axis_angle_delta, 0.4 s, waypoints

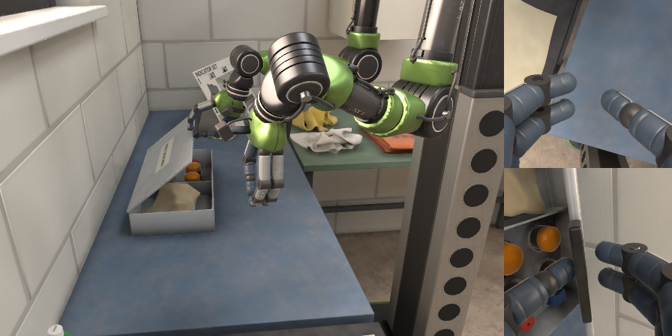R 570 -136 210, 82 1 -57, 57 1 82, 15, tips 0 -17 144, 12 14 146, -12 15 146. L 444 366 263, 14 0 -99, 29 -96 4, 19, tips 0 19 145, 12 -17 146, -12 -17 146. Base. Camera 498 1004 594, -7 -91 -41, -100 8 -1

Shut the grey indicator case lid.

right position: -1.6 -0.1 -1.6; rotation: 0.16 -0.99 -0.01 2.5; gripper: 2.4; thumb: 0.0 -0.5 0.2; index: 0.0 0.5 0.1; middle: 0.0 0.4 0.1
left position: 0.0 0.0 0.0; gripper: 2.0; thumb: 0.0 0.1 0.1; index: 0.0 0.0 0.0; middle: 0.0 0.0 0.0
base: 0.0 0.0 0.0
